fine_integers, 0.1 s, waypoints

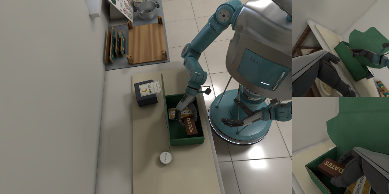R 525 -117 89, 29 56 -78, 89 -45 0, 46, tips 15 15 124, 21 77 125, 4 75 125. L 341 -4 67, 9 -99 -9, -96 -11 24, 96, tips 15 12 123, 21 -106 124, 4 -106 125. Base. Camera 838 102 1001, -26 -45 -85, -69 71 -16
52486,-11700,8881,-22761,-13952,-8087,4551,1489,1541,12425,2149,7693,12542,405,7492,12514,34148,-443,6728,14473,-10307,10589,9600,1516,1193,12311,2122,-10562,12426,407,-10615,12531,0,0,0

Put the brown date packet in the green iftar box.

52540,-11689,4347,-23239,-13352,-8260,3152,1589,2621,12245,2124,6956,12451,409,7221,12493,34176,-436,6735,14462,-10312,10600,9600,1514,1192,12311,2123,-10560,12426,407,-10613,12531,-12,8,-5
